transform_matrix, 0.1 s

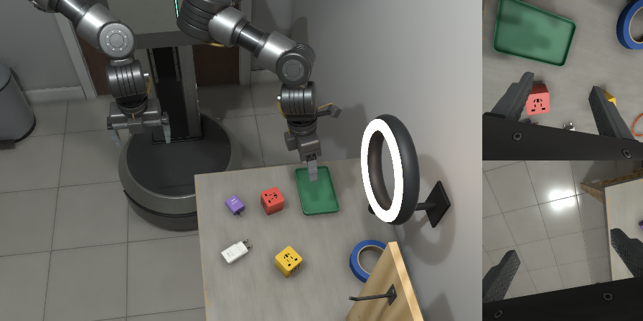R 527 -33 1015, 0 0 -100, 0 100 0, 110. L 624 367 967, 24 16 -96, 97 7 25, 68. Camera 1278 119 1948, -58 7 -82, 12 99 0
right matrix: -1.000 0.000 0.000 0.527 0.000 1.000 0.000 -0.033 0.000 0.000 -1.000 1.015; gripper: 0.110
left matrix: -0.105 0.966 0.238 0.624 0.985 0.068 0.160 0.367 0.139 0.251 -0.958 0.967; gripper: 0.068

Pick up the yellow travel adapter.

right matrix: -1.000 0.000 0.000 0.526 0.000 1.000 0.000 -0.033 0.000 0.000 -1.000 1.015
left matrix: 0.232 0.922 0.309 0.678 0.933 -0.301 0.197 0.339 0.275 0.243 -0.930 0.942
